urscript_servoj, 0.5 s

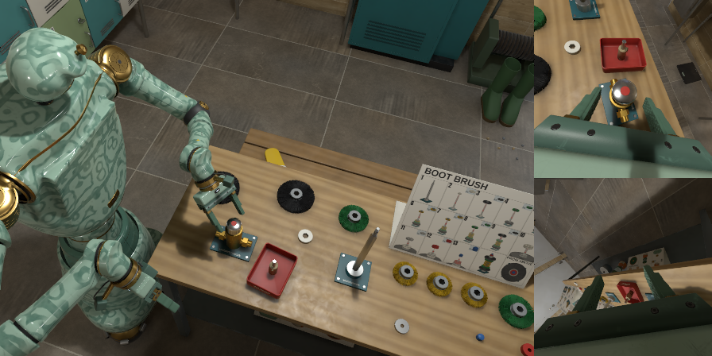R joints 75 66 -79 140 71 -96 31, 450 -245 954, 58 1 -81, -78 28 -56, 70. L joints 48 24 -54 118 56 -102 -109, 508 48 913, 58 -27 -77, -43 -90 -1, 74. Torso joints 306. Base. Camera 741 -520 1994, -13 56 -82, 95 31 6
servoj([1.3069, 1.1447, -1.3758, 2.4381, 1.2346, -1.6803, 0.5470]) # right
rq_move(92) # right
servoj([0.8308, 0.4261, -0.9489, 2.0594, 0.9760, -1.7868, -1.9085]) # left
rq_move(84) # left
set_torso([0.306])
set_base([0.000, 0.000, 0.0000])

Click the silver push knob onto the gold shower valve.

servoj([1.3041, 1.1433, -1.3775, 2.4350, 1.2307, -1.6780, 0.5456]) # right
servoj([0.8495, 0.5277, -0.8859, 2.3917, 1.2665, -2.1337, -1.6188]) # left
set_torso([0.307])
set_base([0.000, 0.000, -0.0001])
